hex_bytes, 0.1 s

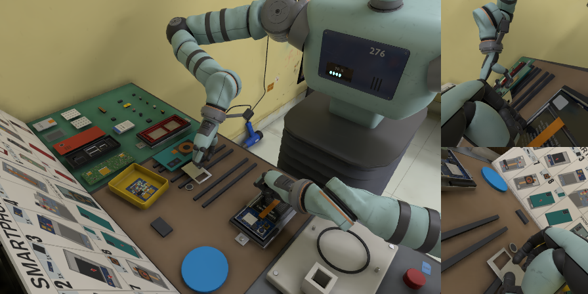R -37 508 536, -5 100 -7, -52 -9 -85, 7, tips 14 26 90, 15 54 92, 5 36 62. L 106 508 438, -25 91 32, 66 40 -63, 0, tips 18 -37 67, 15 -41 105, 5 -37 62. Base. Camera 537, 0 64 77, 100 -1 0

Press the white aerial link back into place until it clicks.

800800800800800800EB78008008008008008008008008007FB80780F800800800FFF800800800800800800800800800800800800
